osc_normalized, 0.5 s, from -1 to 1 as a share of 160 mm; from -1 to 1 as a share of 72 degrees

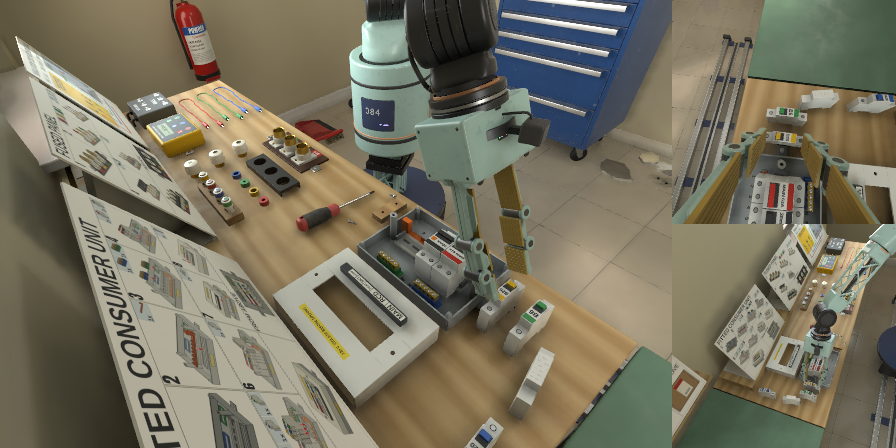R 875 489 102, 19 36 -91, 88 -47 0, 61. Base. Camera 1275 465 534, -63 -39 -67, -44 89 -10

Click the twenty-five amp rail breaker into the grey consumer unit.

[0.000, -0.005, -0.153, 0.000, 0.000, 0.000, 0.30, 0.000, 0.000, 0.000]
